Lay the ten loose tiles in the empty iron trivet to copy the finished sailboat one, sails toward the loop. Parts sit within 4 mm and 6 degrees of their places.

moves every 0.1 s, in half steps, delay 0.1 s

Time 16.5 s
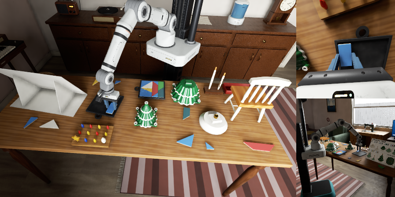C546 R447689413500600500403500526038e485573474

R500508500
R500508500
R501506498
R502504497
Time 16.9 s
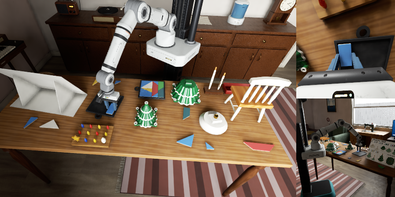C546 R447690413500600500403500526038e485574473

R503502495
R502502494
hold
R501506498
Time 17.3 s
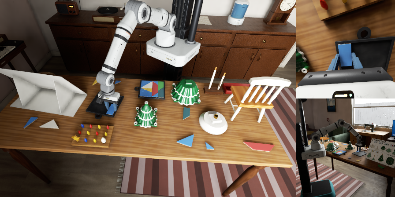C546 R447690412500600500403500526038e485575473

hold
R502504501
R500502500
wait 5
R498502496
R499502492
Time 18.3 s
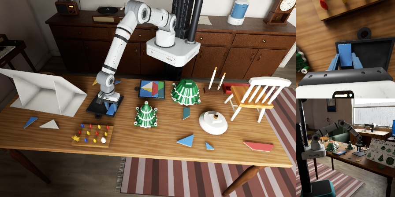C546 R447691412500600500403500526038e485575473

R497502488
R496502485
hold
R499502492497498500510
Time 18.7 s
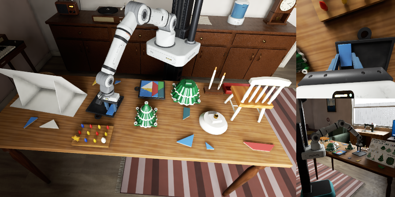C546 R447691411501600501404500526038e485576472

R499502492497498500506
hold
hold
hold
